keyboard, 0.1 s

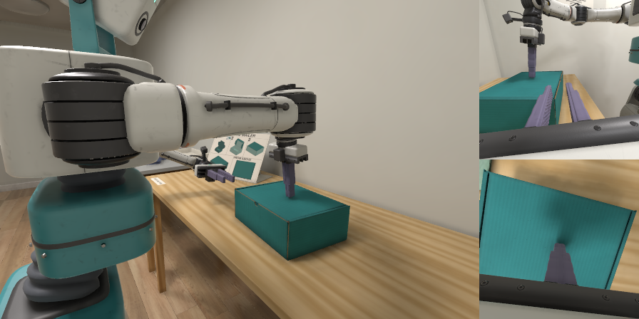R 168 270 775, 12 99 8, 55 0 -84, 0. L -47 256 895, 55 2 -83, -83 -10 -55, 30. Base. Camera 405, 0 20 98, 100 0 0

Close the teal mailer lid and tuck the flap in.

R> a2 r12 s4 i1 z39 L> a5 r7 w3 i1 j1 z24
